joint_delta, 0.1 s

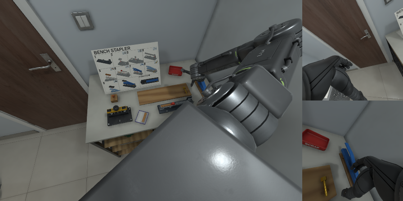R joints 16 94 -68 100 35 -54 130, 282 -609 114, -1 0 -100, 8 -100 0, 53, tips 13 6 105, 20 72 105, 5 73 105, -8 34 55, -18 33 50. L joints 134 83 -117 122 -100 73 -139, 462 339 447, 0 0 -100, -100 0 0, 81, tips 13 10 103, 18 -89 104, 3 -90 105, -11 -90 102, -24 -88 86. Torso joints 915. Base. Camera 102 -47 720, 38 -36 -85, -68 -73 0

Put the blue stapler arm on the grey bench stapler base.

R524454530348635462462499t500500500i500500500m500500500r500500500l500500500 B500500500
